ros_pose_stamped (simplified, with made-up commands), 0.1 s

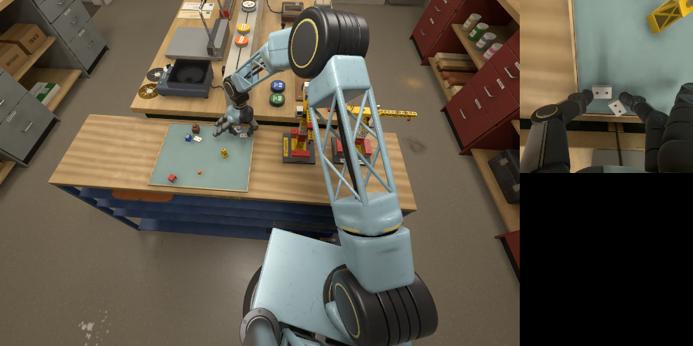R 648 497 858, 0 2 -100, -22 98 2, 45, tips 0 -35 176, 30 123 159, 0 33 178, -30 125 157. Base. Camera 3 223 1698, 47 13 -87, 28 -96 0
pose: {position: {x: 0.6483, y: 0.4969, z: 0.8583}, orientation: {x: 0.108, y: -0.994, z: -0.009, w: 0.000}}
gripper: {position: 0.0448}
thumb: {thumb_x: 0.0000, thumb_y: -0.0351, thumb_z: 0.1758}
index: {index_x: 0.0303, index_y: 0.1227, index_z: 0.1589}
middle: {middle_x: 0.0000, middle_y: 0.0330, middle_z: 0.1783}
ring: {ring_x: -0.0303, ring_y: 0.1247, ring_z: 0.1570}
base: {forward: 0.0000, left: 0.0000, turn_left: 0.000}

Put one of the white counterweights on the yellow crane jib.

pose: {position: {x: 0.6488, y: 0.4920, z: 0.8610}, orientation: {x: 0.108, y: -0.994, z: -0.010, w: 0.000}}
gripper: {position: 0.0449}
thumb: {thumb_x: 0.0000, thumb_y: -0.0354, thumb_z: 0.1763}
index: {index_x: 0.0303, index_y: 0.1251, index_z: 0.1565}
middle: {middle_x: 0.0000, middle_y: 0.0328, middle_z: 0.1784}
ring: {ring_x: -0.0303, ring_y: 0.1252, ring_z: 0.1567}
